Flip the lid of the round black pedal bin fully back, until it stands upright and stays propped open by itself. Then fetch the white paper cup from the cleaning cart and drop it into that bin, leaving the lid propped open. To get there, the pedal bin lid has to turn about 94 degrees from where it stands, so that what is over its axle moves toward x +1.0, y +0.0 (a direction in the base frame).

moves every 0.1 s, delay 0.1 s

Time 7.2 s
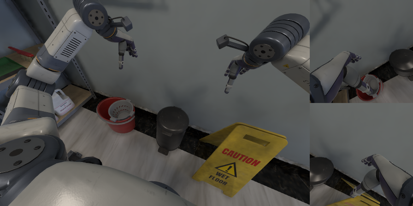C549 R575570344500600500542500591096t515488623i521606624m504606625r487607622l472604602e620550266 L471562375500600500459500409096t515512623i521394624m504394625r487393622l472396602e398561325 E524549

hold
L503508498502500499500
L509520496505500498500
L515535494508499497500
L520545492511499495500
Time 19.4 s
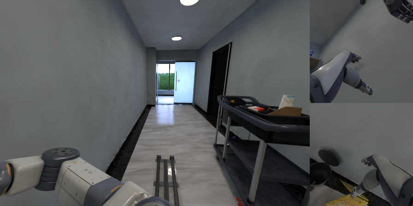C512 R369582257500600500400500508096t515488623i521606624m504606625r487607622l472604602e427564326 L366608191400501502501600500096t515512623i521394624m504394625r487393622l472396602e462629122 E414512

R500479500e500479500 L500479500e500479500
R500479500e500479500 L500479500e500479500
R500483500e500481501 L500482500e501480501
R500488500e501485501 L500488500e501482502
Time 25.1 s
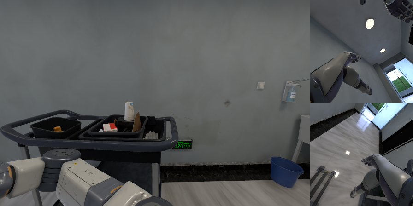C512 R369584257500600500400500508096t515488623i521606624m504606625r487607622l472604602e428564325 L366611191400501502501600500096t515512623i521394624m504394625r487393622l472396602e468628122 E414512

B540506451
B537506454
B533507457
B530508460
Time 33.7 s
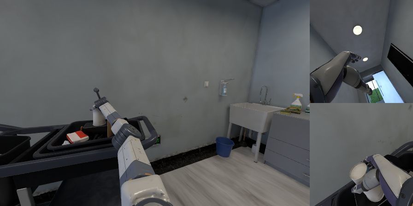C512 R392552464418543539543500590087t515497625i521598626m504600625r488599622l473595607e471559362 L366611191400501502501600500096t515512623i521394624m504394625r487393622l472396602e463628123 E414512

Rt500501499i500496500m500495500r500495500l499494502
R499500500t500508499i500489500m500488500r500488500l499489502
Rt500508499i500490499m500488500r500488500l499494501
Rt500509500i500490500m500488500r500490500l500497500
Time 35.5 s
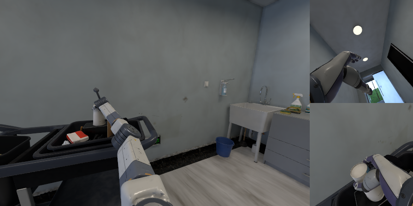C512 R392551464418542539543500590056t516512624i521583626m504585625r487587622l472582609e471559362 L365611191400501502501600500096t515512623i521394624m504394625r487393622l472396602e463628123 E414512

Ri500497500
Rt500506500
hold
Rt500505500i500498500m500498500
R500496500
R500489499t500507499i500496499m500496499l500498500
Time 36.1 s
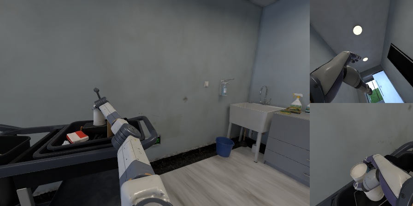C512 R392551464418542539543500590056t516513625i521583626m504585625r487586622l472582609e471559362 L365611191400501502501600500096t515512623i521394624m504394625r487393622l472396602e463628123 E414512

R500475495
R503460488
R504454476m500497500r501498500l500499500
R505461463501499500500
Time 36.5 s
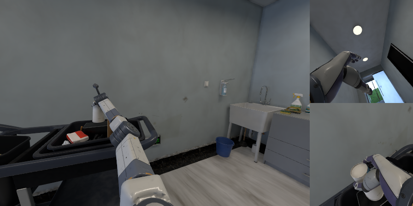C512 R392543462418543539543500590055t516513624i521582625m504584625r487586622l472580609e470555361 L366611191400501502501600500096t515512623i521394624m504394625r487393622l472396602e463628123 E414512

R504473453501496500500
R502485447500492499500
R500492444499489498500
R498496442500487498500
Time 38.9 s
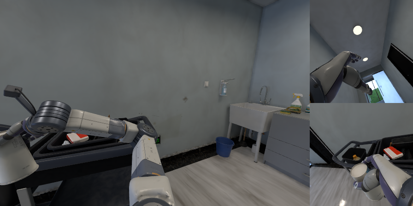C512 R381545329422553467460499592053t517514625i520581626m504583626r487585622l472579609e487560366 L366611191400501502501600500096t515512623i521394624m504394625r487393622l472396602e463628123 E414512

R498508476500495499500
R499504489
hold
R500500500500499500500t499507499i500497499
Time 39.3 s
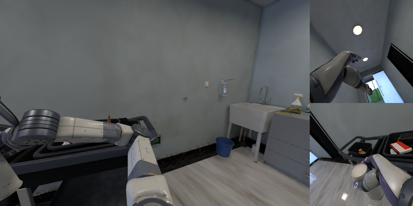C512 R380549318426554461453500588053t517514625i520581626m504583626r487585622l472579609e482561366 L366611191400501502501600500096t515512623i521394624m504394625r487393622l472396602e463628123 E414512

hold
hold
E502501
E515508
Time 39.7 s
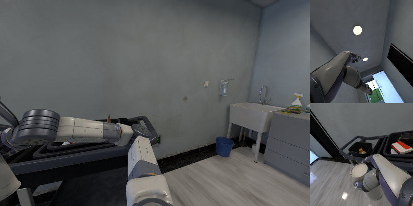C512 R380549318426554460452500588053t516514624i520581625m504583626r487585622l472579609e482561366 L366610191400501502501600500096t515512623i521394624m504394625r487393622l472396602e463628123 E414512

E541521
E574539
E606555
E632569
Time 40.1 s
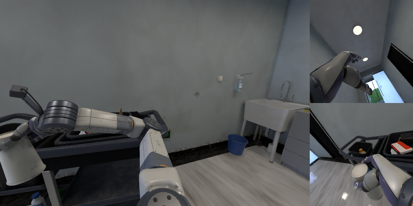C516 R393547333422554470464500593053t516514624i520581625m504583626r487585622l472579609e501559367 L362609209401501515501600500096t515512623i521394624m504394625r487393622l472396602e449626129 E422516

E649578
E655581
E649578
E633569
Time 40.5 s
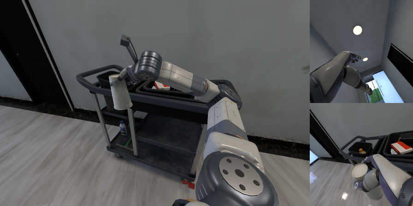C533 R470540377418554518522500598053t516514624i520581625m504583626r487585622l472579609e578552346 L376602290426501567500600499096t515512623i521394624m504394625r487393622l472396602e404619175 E455533

E606555
E572537
hold
hold
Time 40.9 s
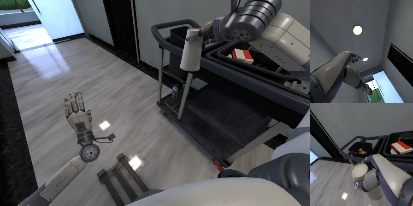C548 R545535377437554555566500575053t516514624i520581625m504583626r487585622l472579609e625547298 L420597346467501594500600499096t515512623i521394624m504394625r487393622l472396602e391614231 E484548

hold
hold
hold
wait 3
B499499503
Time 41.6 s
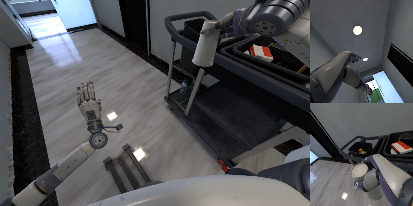C550 R553535374440554559570500572053t516514624i520581625m504583626r487585622l472579609e629546291 L427596351473501596500600499096t515512623i521394624m504394625r487393622l472396602e391613238 E487550

B497499506
B496498509
R500499499 B495497512
B494497515
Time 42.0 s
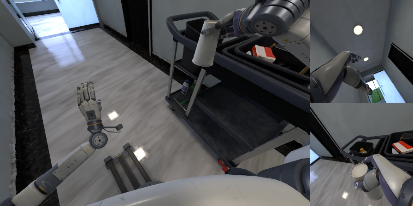C550 R553534374440554559570500572053t516514624i520581625m504583626r487585622l472579609e629546291 L427596351473501596500600499096t515512623i521394624m504394625r487393622l472396602e391613239 E487550

B492497518
B490496521
B489495524
B487494527
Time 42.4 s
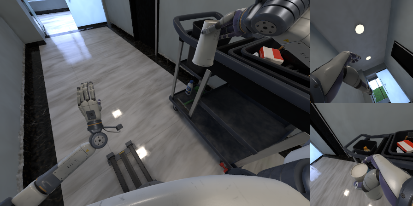C550 R553534374440554559570500572053t516514624i520581625m504583626r487585622l472579609e629546290 L427596351473501596500600499096t515512623i521394624m504394625r487393622l472396602e391613239 E487550

B484494530
B482493532
B480492535
B477493538
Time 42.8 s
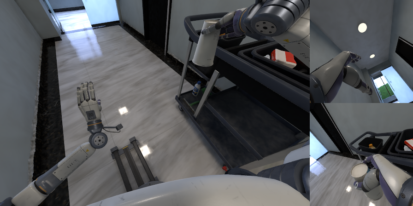C550 R553534374440554559570500572053t516514624i520581625m504583626r487585622l472579609e629546290 L427596351473501596500600499096t515512623i521394624m504394625r487393622l472396602e391613240 E487550

B474493541
B471492543
B468492545
Rt499506500i501497500m501497499 B465493548
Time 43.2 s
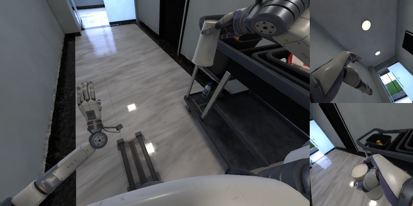C550 R553535374440554559570500572053t516514624i520581625m504583626r487585622l472579609e629546290 L427596351473501596500600499096t515512623i521394624m504394625r487393622l472396602e391613241 E487550

B461494550
B458495552
B455496554
B451497556
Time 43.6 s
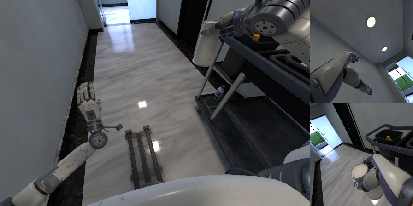C550 R553535374440554559570500572053t515514625i521580625m504583625r487585622l472579609e630546290 L427596351473501596500600499096t515512623i521394624m504394625r487393622l472396602e391613242 E487550

B448499557
B445502559
B442504561
B439507562
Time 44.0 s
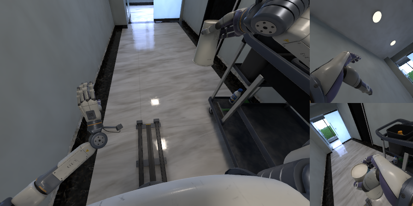C550 R553535374440554559570500572053t515514625i522580625m504583625r487585622l472579609e630546291 L427596351473501596500600499096t515512623i521394624m504394625r487393622l472396602e391613243 E487550

B436511563
B433514565
Rt501507499i499497500 B432517566
B431521567
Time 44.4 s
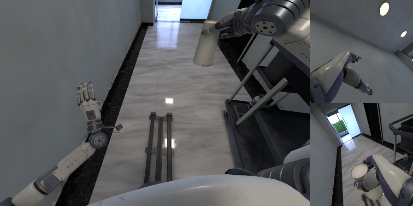C550 R553535374440554559570500572053t515514625i521581625m504583625r487585622l472579609e631546291 L427596351473501596500600499096t515512623i521394624m504394625r487393622l472396602e392613244 E487550

B430525568
B431530568
B431534568
B432537568
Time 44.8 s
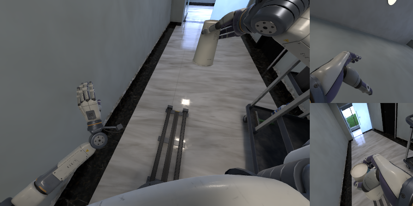C550 R553535374440554559570500572053t516514624i521581625m504583625r487585622l472579609e632546291 L427596351473501596500600499096t515512623i521394624m504394625r487393622l472396602e392613244 E487550

B432541569
B434545569
B436548569
B439551569
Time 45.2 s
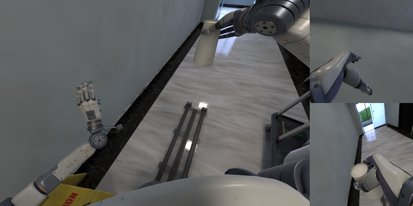C550 R553535374440554559570500572053t516514624i521581625m504583625r487585622l472579609e632546291 L427596351473501596500600499096t515512623i521394624m504394625r487393622l472396602e393613244 E487550

B443554569
B446556568
B450557567
B454558566
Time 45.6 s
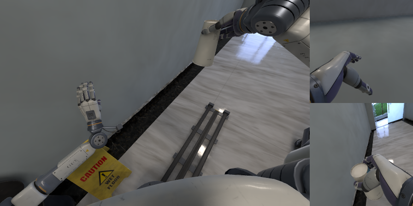C550 R553534374440554559570500572053t516514624i521581625m504583625r487585622l472579609e633546291 L427596351473501596500600499096t515512623i521394624m504394625r487393622l472396602e394613243 E487550

B458559566
B462559565
B466558564
B471557562
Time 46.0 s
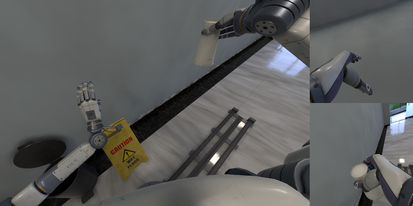C550 R553534374440554559570500572053t516514624i521581625m504583625r487585622l472579609e633546290 L427596351473501596500600499096t515512623i521394624m504394625r487393622l472396602e394613243 E487550

B475556561
B478554559
B481553558
B485551556
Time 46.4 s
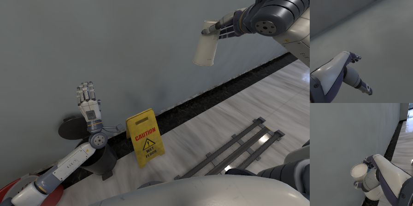C550 R553535374440554559570500572053t516514624i521581625m504583625r487585622l472579609e633546289 L427596351473501596500600499096t515512623i521394624m504394625r487393622l472396602e394613241 E487550

B488547553
B490545552
B492542550
B495538547
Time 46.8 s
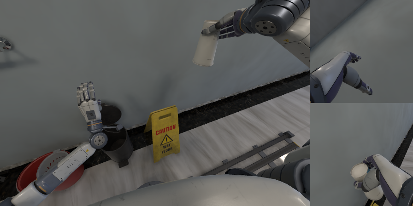C550 R553535374440554559570500572053t516514624i521581625m504583625r487585622l472579609e632546289 L427596351473501596500600499096t515512623i521394624m504394625r487393622l472396602e393613240 E487550

B497535545
B498533542
B499530540
B500527538
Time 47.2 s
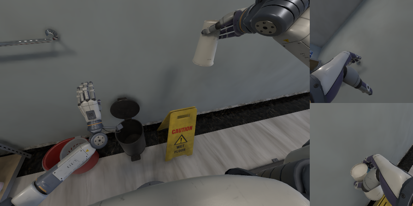C550 R553535374440554559570500572053t516514624i521581625m504583625r487585622l472579609e631546289 L427596351473501596500600499096t515512623i521394624m504394625r487393622l472396602e393613239 E487550

B500524535
B501522532
B502519529
B502517527
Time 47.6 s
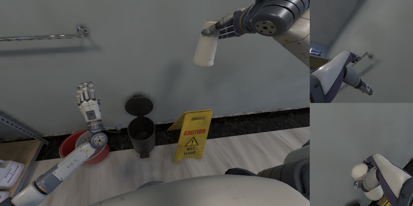C550 R553534374440554559570500572053t516514624i521581625m504583625r487585622l472579609e631546290 L427596351473501596500600499096t515512623i521394624m504394625r487393622l472396602e392613239 E487550

B501515523
B501513520
B502510518
B502508515
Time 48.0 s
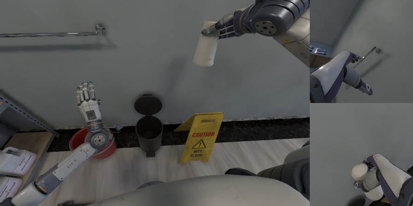C550 R553534374440554559570500572053t516514624i521581625m504583625r487585622l472579609e630546290 L427596351473501596500600499096t515512623i521394624m504394625r487393622l472396602e392613239 E487550

B501506512
B501505508
B501503505
hold
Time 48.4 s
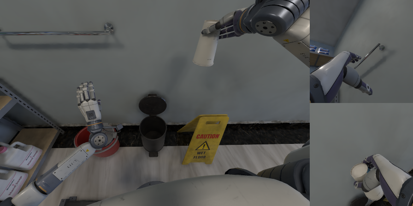C550 R553534374440554559570500572053t516514624i521581625m504583625r487585622l472579609e629546291 L427596351473501596500600499096t515512623i521394624m504394625r487393622l472396602e391613238 E487550

hold
hold
hold
hold
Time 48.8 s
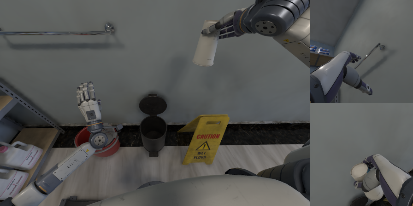C550 R553534374440554559570500572053t516514624i521581625m504583625r487585622l472579609e629546291 L427596351473501596500600499096t515512623i521394624m504394625r487393622l472396602e391613238 E487550

hold
hold
R494511502500498500500
R486524504500495499500
R479538505499493498500
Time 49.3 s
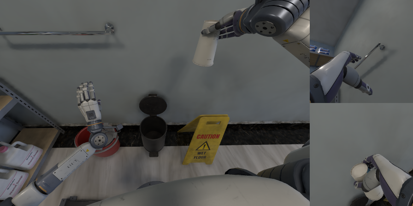C550 R553536375440554558569500572053t516514624i521581625m504583625r487585622l472579609e629547291 L427596351473501596500600499096t515512623i521394624m504394625r488393622l472396602e391613238 E487550

R475544506499492498500
R473548506499491498500
R472549506500490498500t501506500i500497500m499497500r501499500
R473549505500490498500
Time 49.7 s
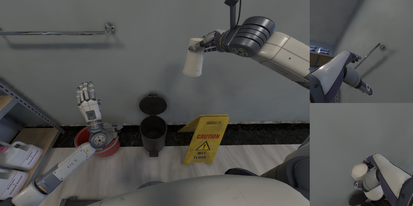C550 R543552377435557551561499579053t516514624i521581625m504583625r487585622l472579609e628551293 L427596351473501596500600499096t515512623i521394624m504394625r487393622l472396602e391613238 E487550

R474551504499490498500
R474550503499491498500
R475550503499491498500e491514511
R475550503499490498500
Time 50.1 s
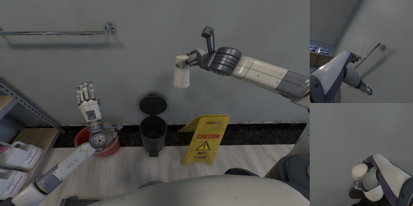C550 R532572378431559541550498587053t517514625i521581625m503583625r488584622l472579609e625557296 L427596351473501596500600499096t515512623i521394624m504394625r487393622l472396602e391613238 E487550

R476550502499490498500
R477551501499491498500
R477551501500491498500t499506500
R477551501500491498500
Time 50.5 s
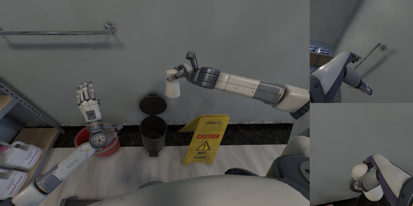C550 R522593379427561531537498593053t517514625i521581625m503583625r488584622l472579609e620564301 L427596351472501596500600499096t515512623i521394624m504394625r487393622l472396602e391613238 E487550

R477551500499490498500
R478551499499490498500
R479552499499491498500e483529505
R480552498500491498500e481536500
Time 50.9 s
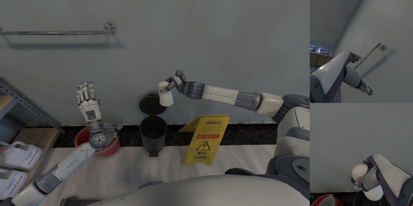C550 R513614378425564520524498597053t516514625i521581625m503583625r488584622l472579609e614573305 L427596351472501596500600499096t515512623i521394624m504394625r487393622l472396602e391613238 E487550

R480552498500491498500e480538498
R481553497499491497500e479534498
R481553497499491497500e478532498
R482553496499490498500e477531497
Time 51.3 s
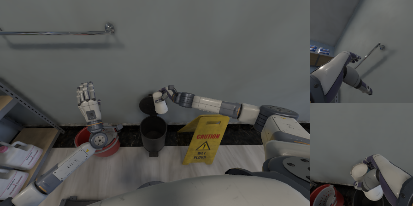C550 R504635377426566510511498599053t516514625i521581625m503583625r488584622l472579609e606587305 L427596351473501596500600499096t515512623i521394624m504394625r487393622l472396602e391613238 E487550

R484553495500490498500e476530496
R485553495500491498500e474527497
R485553494500491498500e473522500
R485555493499491498500e471516505
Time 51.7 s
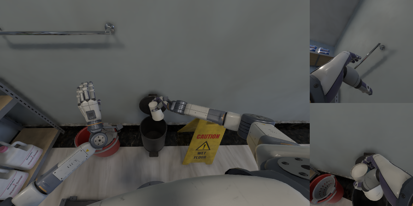C550 R498656375427568499497499600053t516514625i521581625m503583625r488584622l472579609e596599304 L427596351472501596500600499096t515512623i521394624m504394625r487393622l472396602e391613238 E487550

R487555493499491498500e468508512
R489555496499493498500e464503516
R492555500500496498500t499507499r499499500e458504516
R494556502e451510510
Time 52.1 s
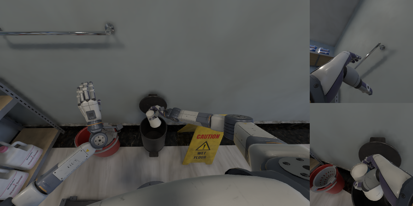C550 R492679372429570489485500599053t516514625i521581625m503583625r488584622l472579609e584603308 L427596351472501596500600499096t515512623i521394624m504394625r487393622l472396602e391613238 E487550

R497553503e444514503
R499546502e444516496
R500534502e449516490
R500519502e468512491
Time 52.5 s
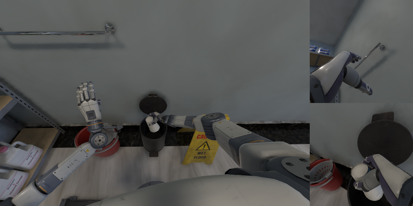C550 R490699372430570488483500599053t516514625i521581625m503583625r487584622l472579609e562607311 L427596351472501596500600499096t515512623i521394624m504394625r487393622l472396602e391613238 E487550

Re486505495
hold
hold
hold
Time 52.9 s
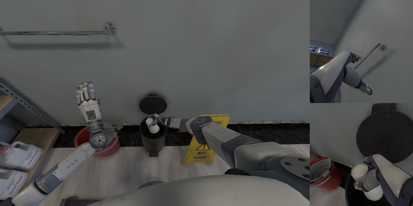C550 R490704373430570488484500599053t516514625i521581625m503583625r487584622l472579609e554610308 L427596351473501596500600499096t515512623i521394624m504394625r487393622l472396602e391613238 E487550

Rt499503500i500498500m501498500
R501499500t500501500i500499500m500499500r500499500
R503491497t500498500i500502500m500502500r500502500l500502500
R504480493t501500500i500501500m500501500r500501500l500501500
R506469488t500498500i500503500m500503500r500503500l500503500
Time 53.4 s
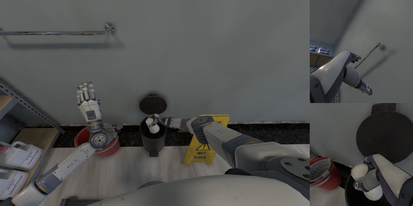C550 R491703372430571488484500599055t516513625i521581625m503583625r487584622l472579609e557609309 L427596351473501596500600499096t515512623i521394624m504394625r487393622l472396602e391613238 E487550

R508461482t500496500i500504500m500504500r500504500l500504500
R511456477t500488500i500511500m500511500r500511500l500514498
R513454474t500482500i500514501m500516500r500516500l500518495
R514454471t500490500i500509500m500507500r500508500l500510497
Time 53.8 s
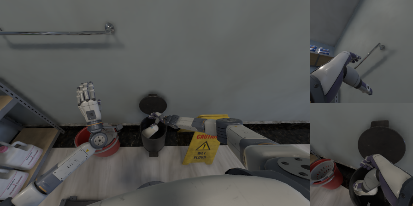C550 R494689366431571489484500599066t516507625i521588626m503590626r487591622l472587609e582608304 L427596351473501596500600499096t515512623i521394624m504394625r487393622l472396602e391613238 E487550

R515455469500499501500t499490499i500507500m500508500r501508499l500508496
R514461470t500492498i500509498m501507500r501506500l500507496
R511471476500499501500
R506482484t500497499
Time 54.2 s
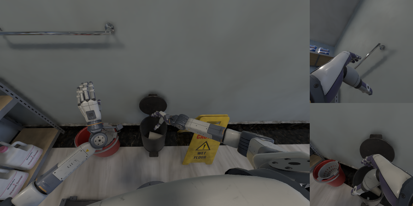C550 R501671355431571489484500599096t515491624i521602625m504603626r488605622l472601604e599609289 L427596351473501596500600499096t515512623i521394624m504394625r487393622l472396602e391613238 E487550

hold
R499498498
hold
R500500499500500500500
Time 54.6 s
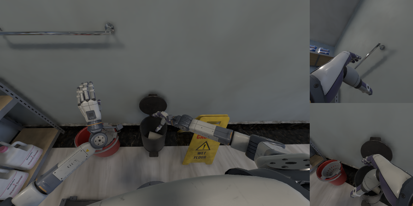C550 R502667351430571488483500599096t515488623i521606624m504606626r488606622l473602604e603608286 L427596351473501596500600499096t515512623i521394624m504394625r487393622l472396602e391613238 E487550

hold
hold
hold
hold
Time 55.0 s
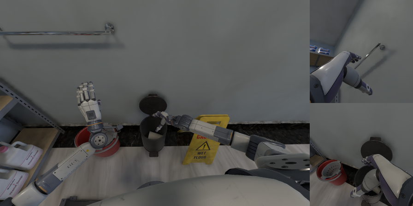C550 R502667351431571488483500599096t515488623i521606624m504606626r488606622l473602603e603608286 L427596351473501596500600499096t515512623i521394624m504394625r487393622l472396602e391613238 E487550

hold
hold
hold
hold
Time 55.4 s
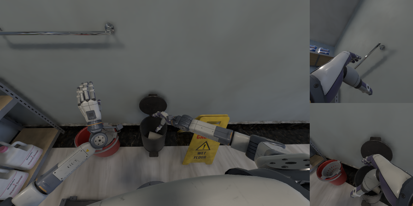C550 R502667351430571488483500599096t515488623i521606624m504606626r488606622l473602603e603608286 L427596351473501596500600499096t515512623i521394624m504394625r487393622l472396602e391613238 E487550

hold
hold
hold
hold
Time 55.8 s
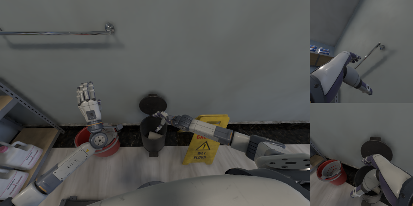C550 R502667351430571488483500599096t515488623i521606624m504606626r488606622l473603603e603608286 L427596351473501596500600499096t515512623i521394624m504394625r487393622l472396602e391613238 E487550

hold
hold
hold
hold
